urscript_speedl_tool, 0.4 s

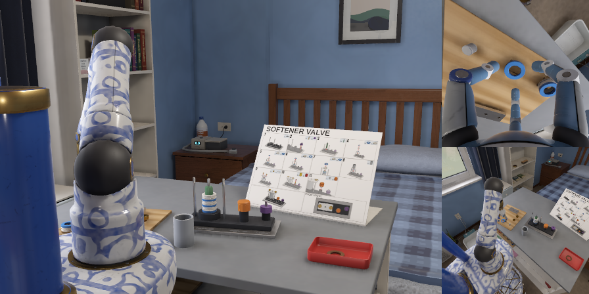R -373 462 1309, 0 100 0, -97 0 26, 64, tips 0 -40 146, 34 20 146, -35 20 146. Base. Camera 510, 0 19 98, 100 2 0

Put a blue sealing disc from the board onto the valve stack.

speedl(in_tool([-0.003, 0.000, 0.036, 0.00, 0.00, 0.00]), a=5)
rq_move(152)
set_thumb([0.000, 0.009, 0.000])
set_index([-0.010, -0.005, 0.000])
set_middle([0.011, -0.006, 0.000])
set_base([0.000, 0.000, 0.000])
